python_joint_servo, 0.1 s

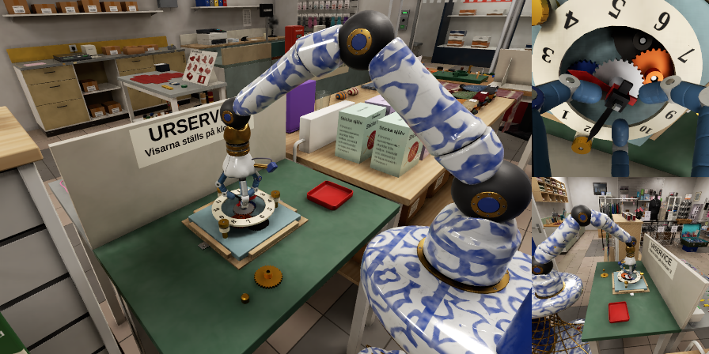R joints -12 41 6 86 -5 54 -70, 567 151 80, 0 0 -100, 0 100 0, 40, tips 0 -28 133, 24 14 133, -24 14 133. Torso joints 523. Base. Camera 11 580 549, 63 -60 -49, -70 -72 -2
arm.servo_j([-0.215, 0.713, 0.107, 1.499, -0.081, 0.935, -1.230])
arm.gripper.move(0.040)
arm.move_thumb(0.000, -0.028, 0.133)
arm.move_index(0.024, 0.014, 0.133)
arm.move_middle(-0.024, 0.014, 0.133)
torso.move(0.523)
base.move(0.000, 0.000, 0.000)

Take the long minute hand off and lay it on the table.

arm.servo_j([-0.214, 0.713, 0.107, 1.497, -0.081, 0.936, -1.231])
arm.gripper.move(0.039)
arm.move_thumb(0.000, -0.025, 0.133)
arm.move_index(0.023, 0.013, 0.133)
arm.move_middle(-0.023, 0.013, 0.133)
base.move(0.000, 0.000, 0.001)
